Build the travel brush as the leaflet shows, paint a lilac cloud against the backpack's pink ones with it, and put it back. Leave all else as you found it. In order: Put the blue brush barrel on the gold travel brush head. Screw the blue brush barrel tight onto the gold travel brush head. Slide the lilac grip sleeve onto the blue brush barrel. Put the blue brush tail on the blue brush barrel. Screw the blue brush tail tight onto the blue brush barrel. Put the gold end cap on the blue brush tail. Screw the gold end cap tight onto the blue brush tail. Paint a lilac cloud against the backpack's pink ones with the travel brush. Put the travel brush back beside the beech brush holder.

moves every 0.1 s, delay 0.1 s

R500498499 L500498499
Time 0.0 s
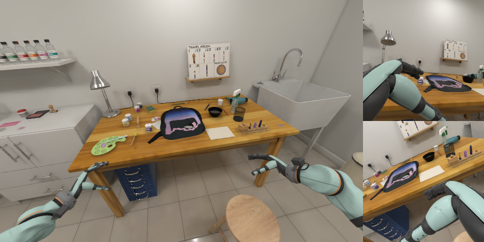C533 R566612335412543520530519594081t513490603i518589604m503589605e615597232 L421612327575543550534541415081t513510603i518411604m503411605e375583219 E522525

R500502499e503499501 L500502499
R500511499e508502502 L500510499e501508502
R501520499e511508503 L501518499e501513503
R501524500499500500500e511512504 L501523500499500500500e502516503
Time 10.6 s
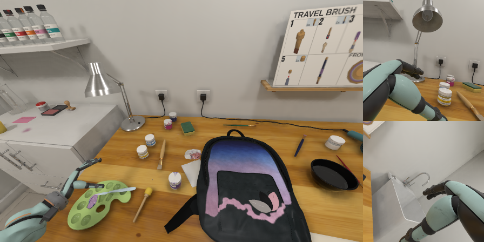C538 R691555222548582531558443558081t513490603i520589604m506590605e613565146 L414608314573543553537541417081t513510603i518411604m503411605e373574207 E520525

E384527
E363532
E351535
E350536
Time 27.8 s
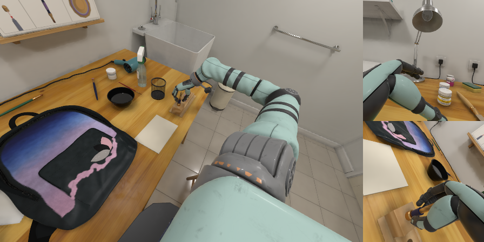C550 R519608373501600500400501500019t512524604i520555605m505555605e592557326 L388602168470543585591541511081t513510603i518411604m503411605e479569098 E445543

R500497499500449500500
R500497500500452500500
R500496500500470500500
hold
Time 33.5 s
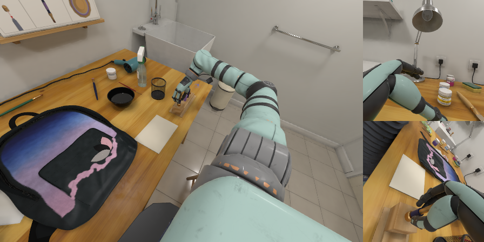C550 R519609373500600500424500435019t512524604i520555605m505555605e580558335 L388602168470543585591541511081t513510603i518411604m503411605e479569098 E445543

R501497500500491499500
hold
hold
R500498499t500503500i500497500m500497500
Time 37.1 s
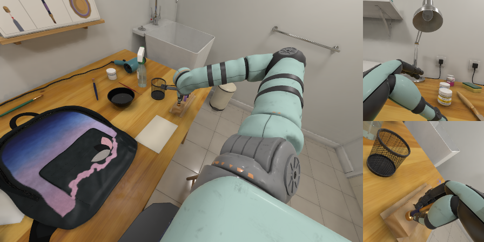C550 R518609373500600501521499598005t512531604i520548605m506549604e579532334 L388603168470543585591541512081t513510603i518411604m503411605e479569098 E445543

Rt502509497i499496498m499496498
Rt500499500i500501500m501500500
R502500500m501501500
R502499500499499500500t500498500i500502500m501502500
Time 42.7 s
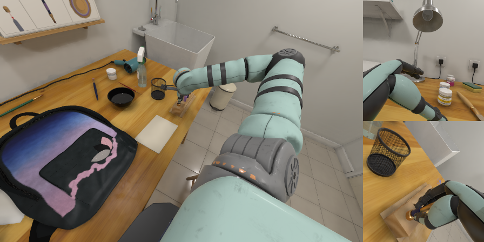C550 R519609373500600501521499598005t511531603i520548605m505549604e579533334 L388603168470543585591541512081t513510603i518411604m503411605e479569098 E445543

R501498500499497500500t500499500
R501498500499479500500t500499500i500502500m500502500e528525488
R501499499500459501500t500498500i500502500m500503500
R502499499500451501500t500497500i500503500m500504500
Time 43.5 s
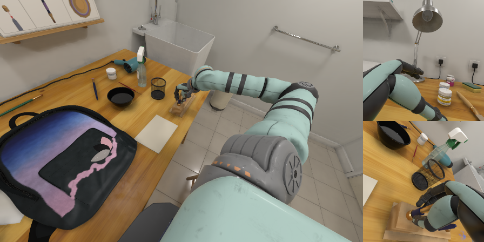C550 R519609373502600499430502571016t511526604i520554605m505554605e597548322 L388602168470543585591541511081t513510603i518411604m503411605e479568098 E445543

R501497501500450502500m500501501
R500497500500449502500t501499501
R499497500500449502500
R499498499500449501500
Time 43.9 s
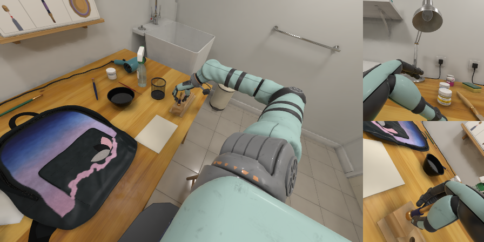C550 R519609373501600500400501503018t512524604i520554605m505555605e595554324 L388602168470543585591541511081t513510603i518411604m503411605e479568098 E445543

R499498499500448500500
R500497499499448500500
R501496500500451500500i500501501
R501496500500469500500
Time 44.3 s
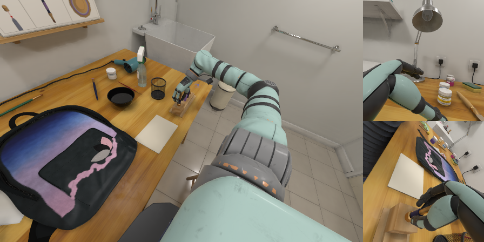C550 R519609373499600500427499431018t512524605i520554605m505555605e581557334 L388602168470543585591541511081t513510603i518411604m503411605e480568098 E445543

R501497499500489499500
hold
R501498499
R500498499500500500500t500503500i500496500m500497500
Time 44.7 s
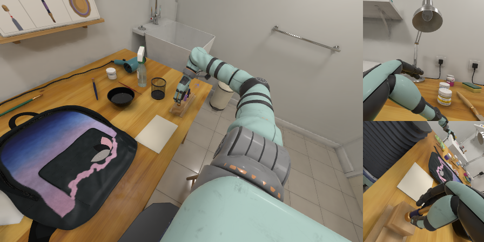C550 R519608373500600500441500419019t512524605i520555606m505555605e575558338 L388602168470543585591541511081t513510603i518411604m503411605e480568098 E445543

Rt500506500i500493500m500495500
R500499500t500506500m500495500
Rt500506500i500495500m500494500
Rt501507498i499495499m500497499
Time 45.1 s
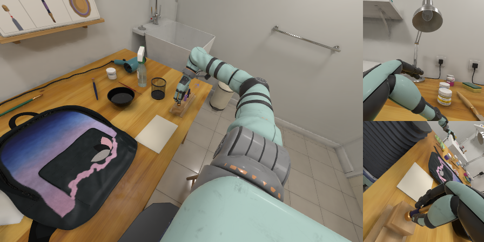C550 R519608373500600500441500419010t513528605i520550606m505551606e575558338 L388602168470543585591541511081t513510603i518411604m503411605e480568098 E445543

Rt502515495i498492497m500494497
Rt502518493i498491496m500493496
Rt501513495i499493497m500494497
Rt501511495m500495497
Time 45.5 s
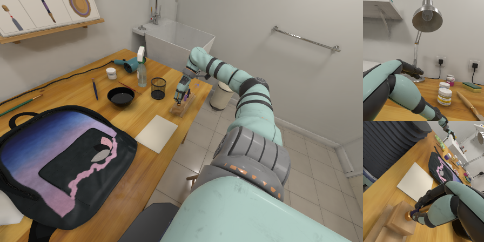C550 R519608373500600500441500419006t513530605i520548606m505549605e575558338 L388602168470543585591541511081t513510603i518411604m503411605e480568098 E445543

R500500499t501511496
R500501499500502500500t501512495
R501501499500519500500t502516494i498492497m499493497
R501501498500539500500t502519492i498491496m499492496
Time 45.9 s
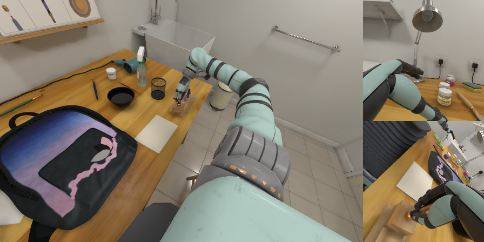C550 R519609373500600500437500423006t512530604i521548605m505549604e575558338 L388602168470543585591541511081t513510603i518411604m503411605e480568098 E445543

R501501499500549500500t503520492i497490496m499491496e536496477
R501501500500551500500t504521491
R501501500500551500500m500491496
R501501500501551500500t504521491i498490496
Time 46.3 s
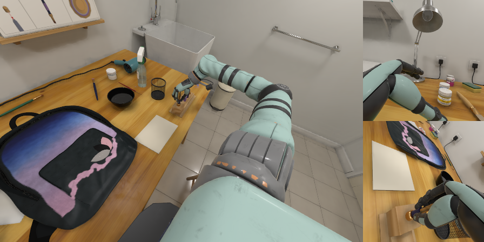C550 R518609374501600499401501485005t512531604i520548605m504549604e588556330 L388603168470543585591541511081t513510603i518411604m503411605e479569098 E445543

R501501500501549500500
R501501499501547501500
R500502498500545501500e504484495
R499502498500544501500t504520492e501503499
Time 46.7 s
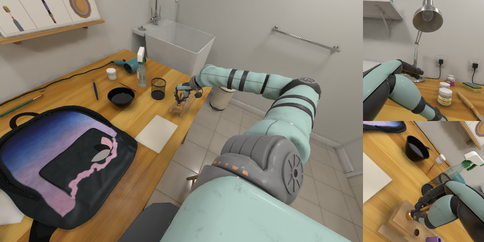C550 R519609373501600500417501555005t512531604i520548605m505549604e596545323 L388603168470543585591541512081t513510603i518411604m503411605e479569098 E445543

R500501500501546500500
R500501500501549500500
R500501500501551500500
R500501500500551500500t504518492m500491496
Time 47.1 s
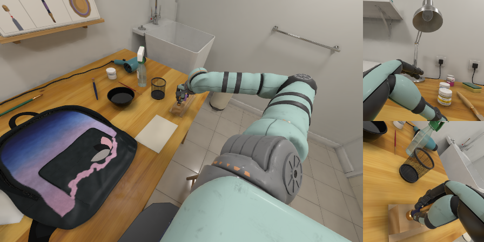C550 R519609373500600499474501596005t512531604i520547605m505549604e593544325 L388602168470543585591541511081t513510603i518411604m503411605e479568098 E445543

R501501501501541500500
R501501501501521499500
hold
R502501500500501500500t505519492
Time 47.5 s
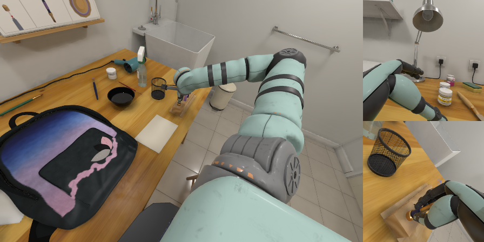C550 R519609373500600500521500598005t511531603i520547605m505549604e580533333 L388603168470543585591541512081t513510603i518411604m503411605e480568098 E445543

hold
hold
R501500500t502511496i499494498m500495498
Rt500501500i500499500m500499500
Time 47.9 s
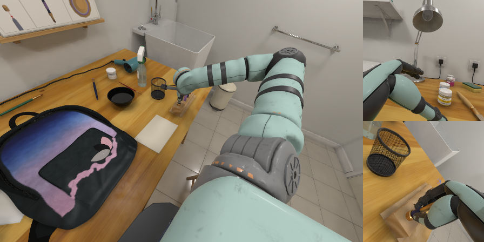C550 R519609373500600501521499598005t512531603i520547605m505549604e579532334 L388602168470543585591541511081t513510603i518411604m503411605e480568098 E445543

R501499500t500499500i500501500m500501500
R501498500499496500500t500499500i499502500m500502500
R501499499499478500500t500499500i500503500m500503500e525520489
R501499499500459500500t500498500i500503500m500503500
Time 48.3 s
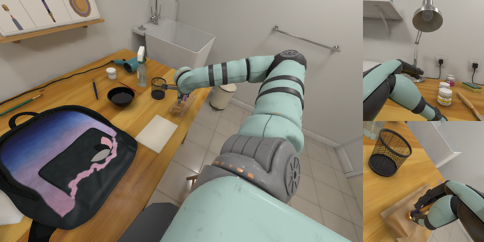C550 R519609373500600500518500598009t511528604i520549605m505550605e580533333 L388602168470543585591541511081t513510603i518411604m503411605e480568098 E445543

R502498499500451501500t500496500i500504500m500504500
R502498499500450501500
R501499499500450500500t501498500i500503500m500501500
R501498500501451500500t501499500
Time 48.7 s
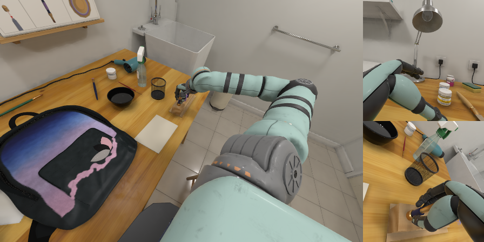C550 R519609373501600499452501588016t511525604i520553605m505554605e595546323 L388602168470543585591541511081t513510603i518411604m503411605e479568098 E445543

R501497502501451501500t501499500e502518498
R501498501500450501500m500501501
R499498500499449502500
R499497499499448501500
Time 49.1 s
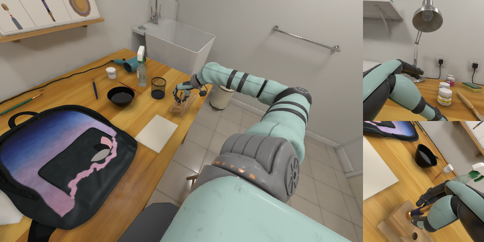C550 R519609373501600500402501522018t512524604i520555605m505555605e597552322 L388602168470543585591541511081t513510603i518411604m503411605e480568098 E445543

R499497499499448501500t500499501
R500497499499449501500
R500497499500449500500
R500497499500451500500
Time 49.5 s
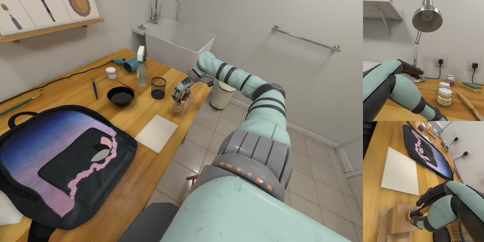C550 R519609373500600500415500447019t512523605i520555605m505555606e585557331 L388602168470543585591541511081t513510603i518411604m503411605e480568098 E445543

R501497500500469500500
R501497500500489499500
hold
hold
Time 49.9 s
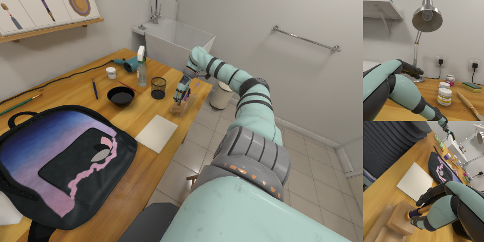C550 R519608373500600500441500419019t512523605i520555605m505555606e575558337 L388602168470543585591541511081t513510603i518411604m503411605e480568097 E445543

Rt500504500i500498500m500497500
Rt500506500i500495500m500494500
Rt500506500
Rt500506500i500495500m500494500
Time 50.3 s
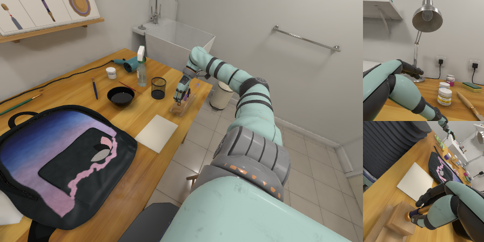C550 R519608373500600500441500419012t512527605i520552605m505552606e575558338 L388602168470543585591541511081t513510603i518411604m503411605e480568098 E445543

Rt501507498i499497499m500497498
Rt502515494i498494497m500493496
Rt502520491i498491496m499491495
Rt502518493i498492497
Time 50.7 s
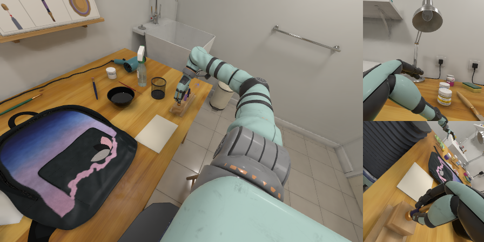C550 R519608373500600500441500419007t513530605i520550605m505550605e575558338 L388602168470543585591541511081t513510603i518411604m503411605e480568098 E445543

Rt502520491i498490496m499490495
R501500498t501514494i498492497m500492496
R501501498501502500500t501514495
R500501499500519500500m501493497
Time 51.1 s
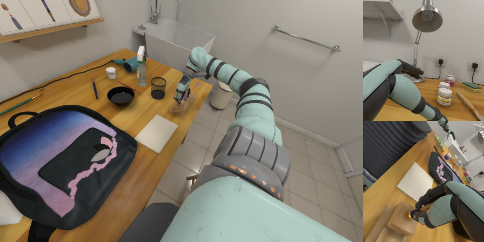C550 R519608373500600500441500420006t513531604i520549605m504549605e575558338 L388602168470543585591541511081t513510603i518411604m503411605e480568098 E445543

R500501499500539500500t502516494e529500482
R501501499500549500500t502519492i499492497m500492496
R502501499500551501500t503521491i499491497m499491496
R501501500500551501500t503522490m499490495
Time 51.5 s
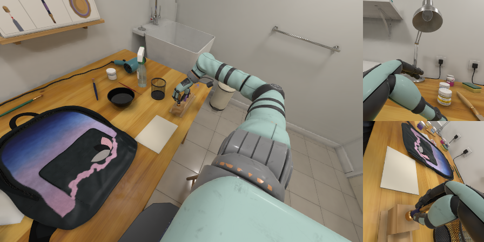C550 R519609373501600500410501457006t512530604i520549604m506549605e585558332 L388603168470543585591541511081t513510603i518411604m503411605e479569098 E445543

R501501500500551500500
R501501500501549500500t504521491m500489495
R500501499501547500500
R500502498500546500500e505483495
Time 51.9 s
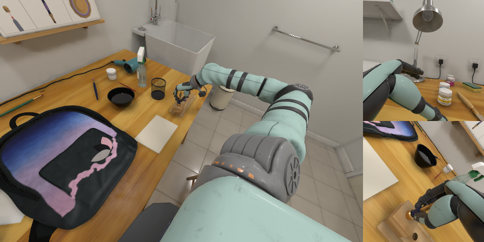C550 R519609374501600500409501540005t511532604i521548605m506549605e596550323 L388603168470543585591541512081t513510603i518411604m503411605e479569098 E445543

R500502498500545501500e501502499
R500501500500547501500
R500501500500550501500t505519492
R499501500501551500500
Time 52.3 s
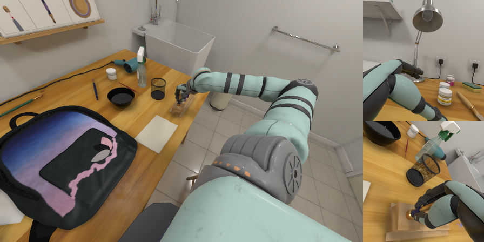C550 R519610373500600499457501590005t511531604i521548605m506550605e596546323 L388603168470543585591541512081t513510603i518411604m503411605e479569098 E445543

R499501500501551499500
R500501501501540500500
R501501501501519500500
hold
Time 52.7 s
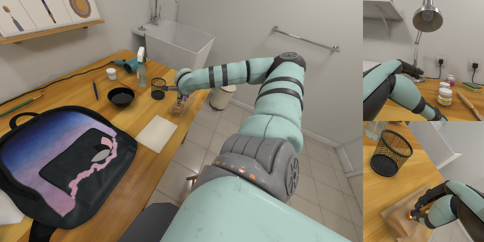C550 R519610373500600501519499598005t511531604i521548605m506549605e581535333 L388603168470543585591541512081t513510603i518411604m503411605e480569098 E445543

R502501500499501500500
hold
Rt506519492
Rt503510497i499496499m499495498
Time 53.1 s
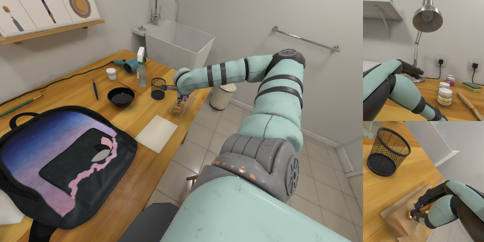C550 R519610373500600500521500598005t511531604i521548605m506550605e579533334 L388603168470543585591541512081t513510603i518411604m503411605e479569098 E445543

R501500500t499500500i500499500m500499500
R501499500t500499500i500501500m500501500
Rt500499500i500502500m500502500
R501499500500488500500t500499500i500503500m500503500
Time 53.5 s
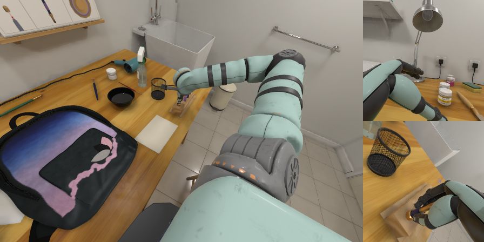C550 R519609373500600500521500598008t511529604i521549605m506550605e580533333 L388603168470543585591541511081t513510603i518411604m503411605e479569098 E445543

R500498500500468500500t500498500i500503500m500503500e535532483
R501498499500454500500t500496500i500504500m501505500
R503498499500450500500i500502500m500503500
R502499500500450500500t501497500i500502500
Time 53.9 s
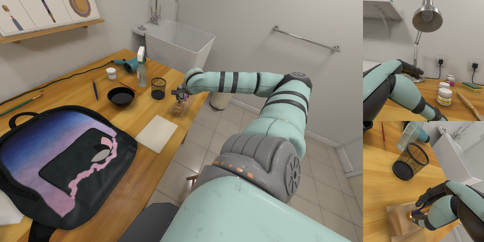C550 R519609373501600499470501595015t511527604i521553605m506555605e591544327 L388602168470543585591541511081t513510603i518411604m503411605e479568098 E445543

R501499500500450501500i499501500
R500497500500451501500t502499500
R501497501500452501500t501499500
R500497501500452501500i500501500
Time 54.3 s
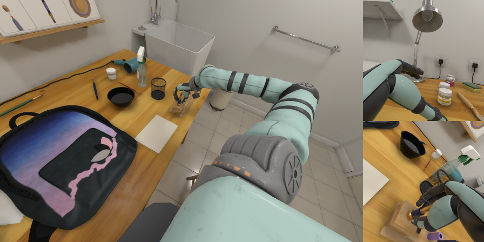C550 R519609373502600500413502549018t512524604i520554605m506555605e597548322 L388602168470543585591541511081t513510603i518411604m503411605e479569098 E445543

R499498500500450502500
R500498499499449501500
R500497499499449500500
R499497499500449500500
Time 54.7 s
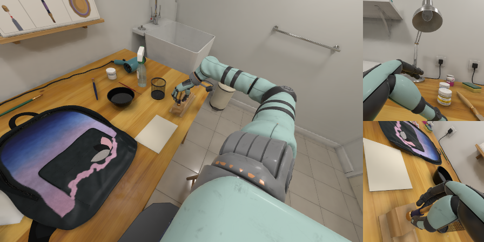C550 R519609373500600500403500475019t512524604i520555605m506555605e591556327 L388602168470543585591541511081t513510603i518411604m503411605e479568098 E445543

R500497500500449500500
R501497500500457500500
R501496500500477500500
R501497499500493499500
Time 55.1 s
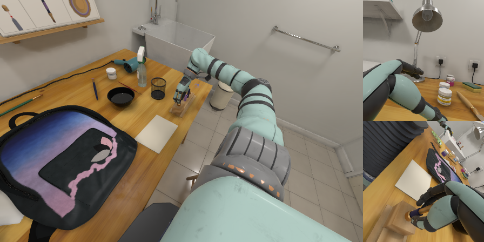C550 R519609373499600500439500420019t512524604i520555605m506555605e577558337 L388602168470543585591541511081t513510603i518411604m503411605e480568098 E445543

hold
R501498499500500500500
Rt500503500i500497500m500496500
R500499499t500504500i500496500m500495500
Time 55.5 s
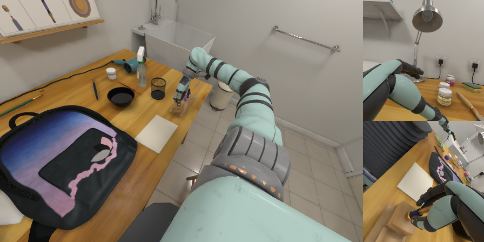C550 R519609373500600500441500419019t512524604i520555605m506555605e575558338 L388602168470543585591541511081t513510603i518411604m503411605e480568098 E445543

hold
Rt500503500i500496500m500495500
Rt500503500i500496500
Rt501500500i500498500m500499500
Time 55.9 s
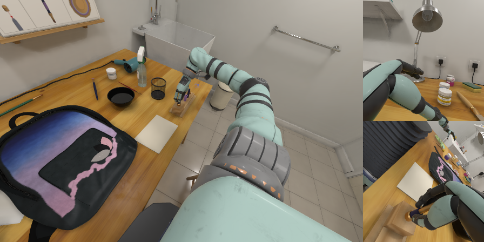C550 R519609373500600500441500419010t512527604i520551605m506550605e575558338 L388602168470543585591541511081t513510603i518411604m503411605e480568098 E445543

Rt501506498i499499499m499498498
Rt501511496i499497498m499496497
Rt501515495i498495498m499494497
Rt501514495i499494498m500494497
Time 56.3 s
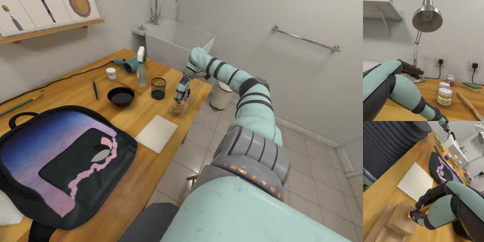C550 R519609373500600500441500419008t513529604i520550605m505549604e575558338 L388602168470543585591541511081t513510603i518411604m503411605e480568098 E445543

R500499499i499493498m500493498
R500501499m500493497
R501501499500508500500
R501501499500528500500t500514495m499493497
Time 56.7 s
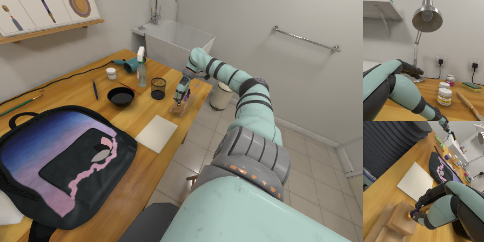C550 R519609373500600500440500420006t513530603i520549605m505549605e575558338 L388602168470543585591541511081t513510603i518411604m503411605e480568098 E445543

R501501499500544500500t501517493i498492497m499492496e533496480
R501501499500550500500t501519492i498491497m499491496
R501502500500551500500t502520492m500490496
R501502500500551500500
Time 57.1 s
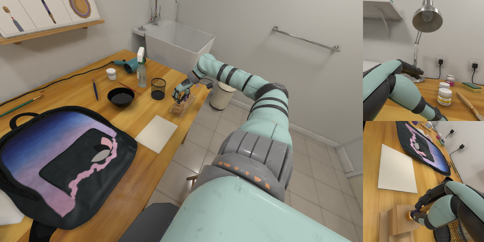C550 R518610373501600500407500464005t512530603i520548604m504548604e586556331 L388603168470543585591541511081t513510603i518411604m503411605e479569098 E445543

R501501500501551500500
R501502500501549500500
R500502499500546501500e506473493
R500502498500544501500e502493497
